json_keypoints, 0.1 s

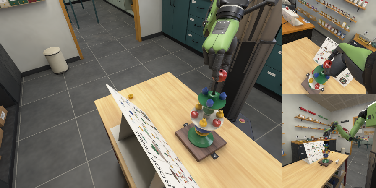R 553 -209 1123, 9 18 -98, 88 -47 0, 18, tips 15 25 124, 16 70 125, 7 45 63, -10 43 55. Camera 975 -286 1403, -68 -28 -67, -31 95 -8
{"arm": {"points": [541.6, -230.0, 1240.8, 535.7, -199.9, 1123.2, 569.3, -217.8, 1123.1], "thumb": [15.1, 24.5, 124.1], "index": [15.6, 70.0, 125.2], "middle": [6.7, 45.1, 62.9], "ring": [-9.9, 43.0, 55.2]}}

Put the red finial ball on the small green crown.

{"arm": {"points": [541.6, -230.1, 1235.6, 542.5, -203.8, 1118.0, 562.6, -214.6, 1117.9], "thumb": [18.1, 40.5, 120.1], "index": [16.8, 54.3, 121.1], "middle": [6.7, 44.7, 63.2], "ring": [-9.9, 42.2, 55.8]}}
